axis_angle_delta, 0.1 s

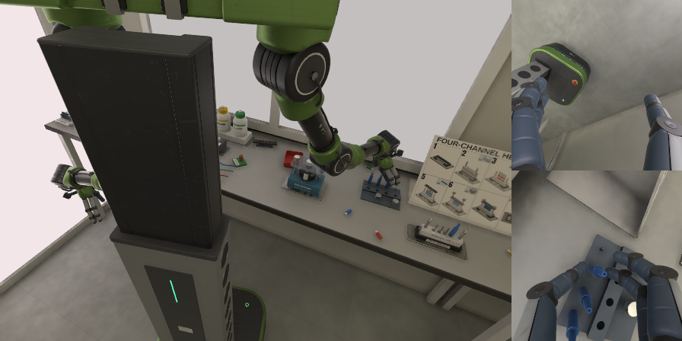R 522 -693 897, -12 -50 -86, -92 -27 28, 25, tips 0 -19 145, 12 30 146, -12 18 147. L 195 548 764, -4 -24 -97, 87 47 -15, 126, tips 0 75 145, 12 -74 147, -12 -74 147. Base. Camera -487 -251 1663, 77 13 -63, 19 -98 4

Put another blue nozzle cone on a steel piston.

right position: 0.0 0.0 0.0; gripper: 2.0; thumb: 0.0 0.4 0.1; index: 0.0 0.0 0.0; middle: 0.0 -0.3 0.1
left position: 0.0 0.0 0.0
base: 0.0 0.0 0.0
